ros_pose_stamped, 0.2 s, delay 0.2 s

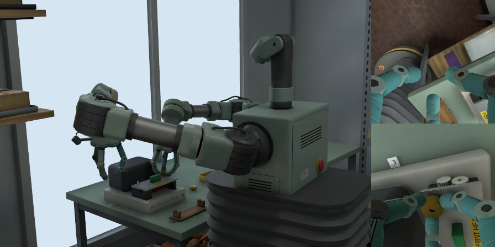R 558 -121 104, 20 5 -98, -62 78 -9, 22, tips 0 -19 146, 15 9 145, -18 9 146. L 510 215 196, 0 0 -100, 99 -11 0, 36, tips 0 26 147, 22 -13 146, -22 -13 147. Base. Camera -576 1279 658, 58 -79 -20, -81 -59 -3
right_pose: {position: {x: 0.5583, y: -0.1207, z: 0.1035}, orientation: {x: -0.332, y: 0.938, z: -0.011, w: 0.102}}
right_gripper: {position: 0.0223}
right_thumb: {thumb_x: 0.0000, thumb_y: -0.0191, thumb_z: 0.1459}
right_index: {index_x: 0.0153, index_y: 0.0088, index_z: 0.1449}
right_middle: {middle_x: -0.0185, middle_y: 0.0092, middle_z: 0.1465}
left_pose: {position: {x: 0.5099, y: 0.2152, z: 0.1962}, orientation: {x: 0.743, y: 0.669, z: -0.002, w: 0.000}}
left_gripper: {position: 0.0357}
left_thumb: {thumb_x: 0.0000, thumb_y: 0.0260, thumb_z: 0.1466}
left_index: {index_x: 0.0220, index_y: -0.0130, index_z: 0.1462}
left_middle: {middle_x: -0.0224, middle_y: -0.0131, middle_z: 0.1469}
base: {forward: 0.0000, left: 0.0000, turn_left: 0.000}

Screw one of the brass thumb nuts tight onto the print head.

right_pose: {position: {x: 0.5586, y: -0.1202, z: 0.1033}, orientation: {x: -0.323, y: 0.941, z: -0.011, w: 0.105}}
right_gripper: {position: 0.0247}
right_thumb: {thumb_x: 0.0000, thumb_y: -0.0214, thumb_z: 0.1460}
right_index: {index_x: 0.0167, index_y: 0.0097, index_z: 0.1451}
right_middle: {middle_x: -0.0194, middle_y: 0.0102, middle_z: 0.1466}
left_pose: {position: {x: 0.5100, y: 0.2154, z: 0.1960}, orientation: {x: 0.743, y: 0.669, z: -0.002, w: 0.000}}
left_gripper: {position: 0.0355}
left_thumb: {thumb_x: 0.0000, thumb_y: 0.0259, thumb_z: 0.1466}
left_index: {index_x: 0.0221, index_y: -0.0129, index_z: 0.1462}
left_middle: {middle_x: -0.0227, middle_y: -0.0133, middle_z: 0.1470}
base: {forward: 0.0000, left: -0.0001, turn_left: 0.000}
